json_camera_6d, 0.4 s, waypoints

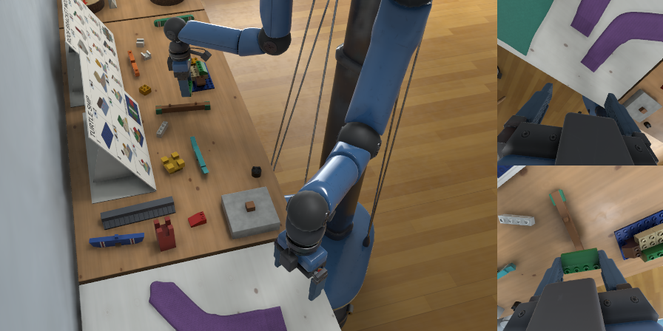R -211 -269 1843, 7 69 72, 1 -72 69, 62. L 104 236 1149, -2 69 73, -64 -57 52, 94. Base. Camera 1258, 2 -69 -73
{"right": {"position": [-0.211, -0.269, 1.843], "rotation": [-0.998, 0.036, 0.058, 0.015, -0.719, 0.695], "gripper": 0.062}, "left": {"position": [0.104, 0.236, 1.149], "rotation": [-0.766, 0.458, -0.451, -0.643, -0.566, 0.516], "gripper": 0.094}, "base": [0.000, 0.000, 0.000]}

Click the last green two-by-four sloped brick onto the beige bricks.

{"right": {"position": [-0.206, -0.361, 1.922], "rotation": [-0.978, 0.152, -0.144, -0.210, -0.711, 0.671], "gripper": 0.052}, "left": {"position": [0.103, 0.236, 1.149], "rotation": [-0.766, 0.458, -0.451, -0.643, -0.566, 0.517], "gripper": 0.094}, "base": [0.000, 0.000, 0.000]}
